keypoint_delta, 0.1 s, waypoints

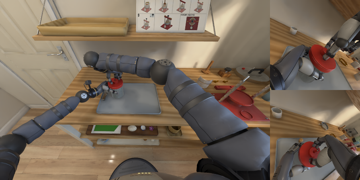R -136 395 469, 0 100 0, 64 0 77, 44, tips 14 16 124, 24 75 126, 6 76 125, -9 40 59, -21 40 53. L -140 465 471, 93 34 14, 15 0 -99, 89, tips 14 7 124, 21 -97 126, 4 -97 126, -12 -96 123, -28 -93 108. Camera 550, 0 72 69, 100 0 0

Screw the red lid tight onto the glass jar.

R500500501531500477471501520t501496500i499505500m500503500r499500505l500499503 L500500501498500515503501484t499469503i500515502m500516499r501506501
